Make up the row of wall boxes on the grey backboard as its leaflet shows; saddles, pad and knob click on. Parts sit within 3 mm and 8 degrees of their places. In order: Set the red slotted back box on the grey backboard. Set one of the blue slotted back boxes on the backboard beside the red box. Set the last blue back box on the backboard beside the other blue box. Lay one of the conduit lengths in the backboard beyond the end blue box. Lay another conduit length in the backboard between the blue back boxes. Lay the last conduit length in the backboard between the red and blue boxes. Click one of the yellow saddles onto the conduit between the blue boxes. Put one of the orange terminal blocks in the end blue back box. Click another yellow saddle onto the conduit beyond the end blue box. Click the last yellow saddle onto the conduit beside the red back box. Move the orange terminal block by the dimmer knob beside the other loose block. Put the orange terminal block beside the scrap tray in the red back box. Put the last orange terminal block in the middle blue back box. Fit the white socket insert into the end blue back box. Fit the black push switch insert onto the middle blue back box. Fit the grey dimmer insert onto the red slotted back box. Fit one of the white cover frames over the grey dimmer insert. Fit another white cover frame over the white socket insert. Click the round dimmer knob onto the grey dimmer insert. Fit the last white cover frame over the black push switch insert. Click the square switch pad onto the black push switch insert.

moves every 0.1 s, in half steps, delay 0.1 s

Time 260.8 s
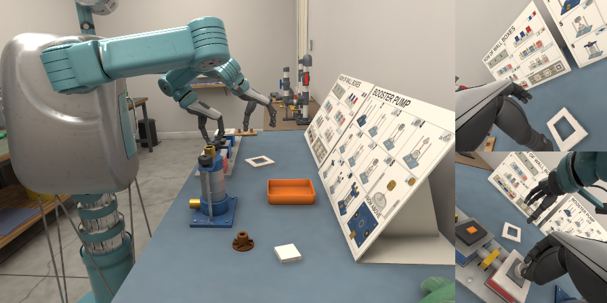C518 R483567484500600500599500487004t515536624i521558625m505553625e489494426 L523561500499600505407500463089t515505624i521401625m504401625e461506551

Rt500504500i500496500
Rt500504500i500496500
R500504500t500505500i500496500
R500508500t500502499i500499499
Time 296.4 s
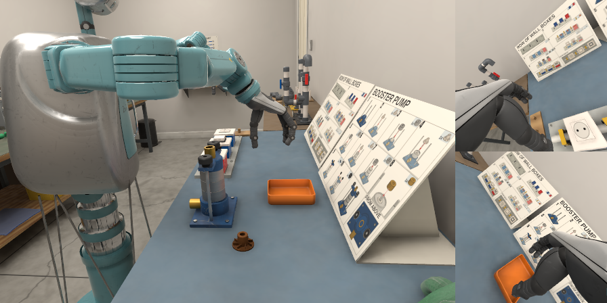C518 R524556438500600501598500522081t515499625i521596626m504595626e469503365 L496536564500600501402501478089t515505624i521401625m504401625e415497605

hold
hold
hold
hold
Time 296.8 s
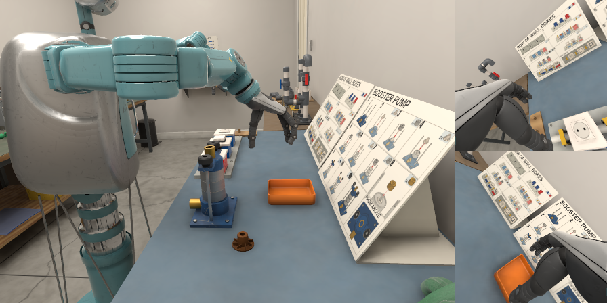C518 R524556438500600501598500522087t515495624i521598626m504598625e469503365 L496536564500600501402501478089t515505624i521401625m504401625e415497605

hold
hold
hold
hold
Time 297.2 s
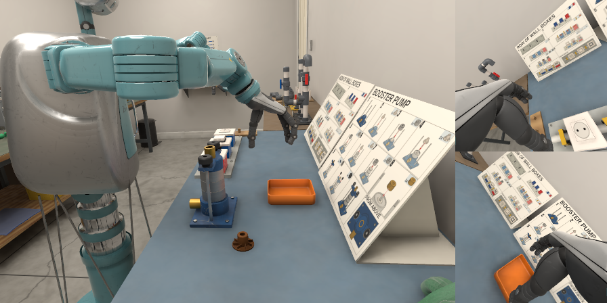C518 R524556438500600501598500522088t515495624i521598626m504598625e469503365 L496536564500600500402501478089t515505624i521401625m504401625e415497605

hold
hold
hold
hold
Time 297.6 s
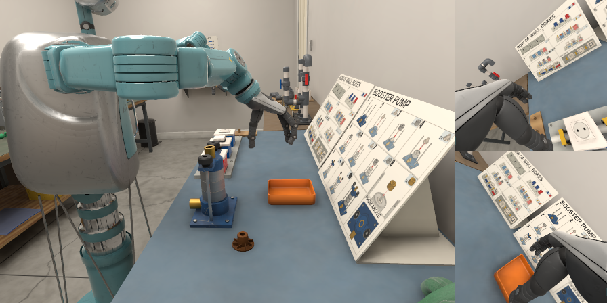C518 R524556438500600501598500522088t515495624i521598626m504598625e469503365 L496536564500600500402501478089t515505624i521401625m504401625e415497605

done
